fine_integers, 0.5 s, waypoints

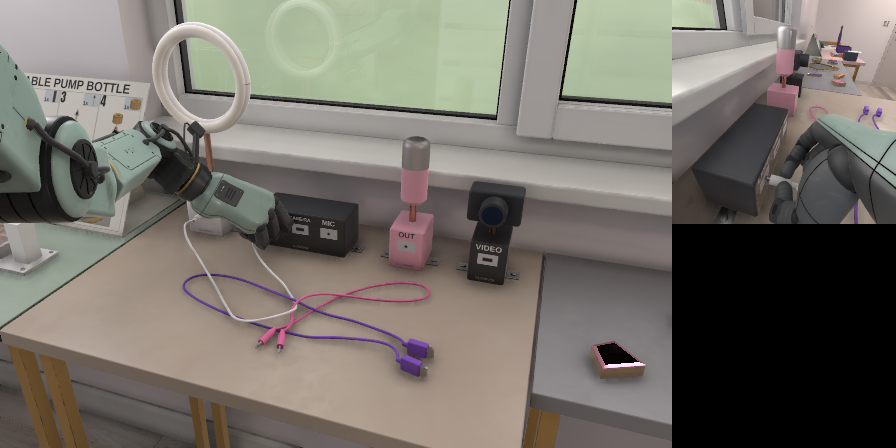R 365 610 38, 29 43 -86, 83 -56 0, 0, tips 22 42 129, 25 66 131, 8 54 76, -14 51 68. Base. Camera 313 -322 514, 17 88 -44, 98 -19 -1
36513,61010,3812,-24786,-13141,-6888,0,2205,4245,12854,2475,6649,13094,835,5442,7578,-1360,5147,6780,0,0,0

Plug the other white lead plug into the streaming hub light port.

36754,61575,3863,-24776,-13145,-6890,38,2521,6139,11853,2915,4669,11821,837,5454,7556,-1361,5148,6723,-67,0,1
